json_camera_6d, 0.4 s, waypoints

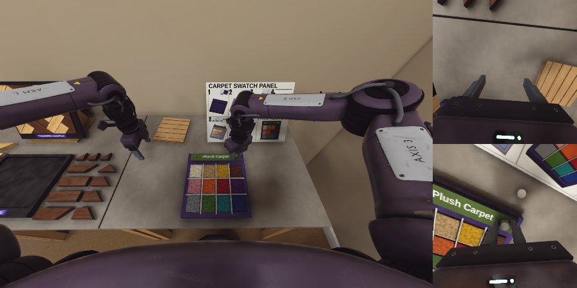R 92 50 679, 0 62 79, 86 -40 31, 27. L -308 19 618, 0 62 78, -1 -78 62, 84. Base. Head -1 52. Camera 1438, 0 -62 -79
{"right": {"position": [0.092, 0.050, 0.679], "rotation": [-0.503, -0.678, 0.537, 0.865, -0.397, 0.309], "gripper": 0.027}, "left": {"position": [-0.308, 0.019, 0.618], "rotation": [-1.000, 0.009, -0.006, -0.011, -0.785, 0.620], "gripper": 0.084}, "base": [0.000, 0.000, 0.000], "head": [-0.010, 0.901]}

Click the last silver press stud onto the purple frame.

{"right": {"position": [0.094, 0.033, 0.664], "rotation": [-0.510, -0.677, 0.531, 0.860, -0.403, 0.313], "gripper": 0.027}, "left": {"position": [-0.308, 0.019, 0.618], "rotation": [-1.000, 0.006, -0.015, -0.014, -0.786, 0.619], "gripper": 0.084}, "base": [0.000, 0.000, 0.000], "head": [-0.008, 0.901]}
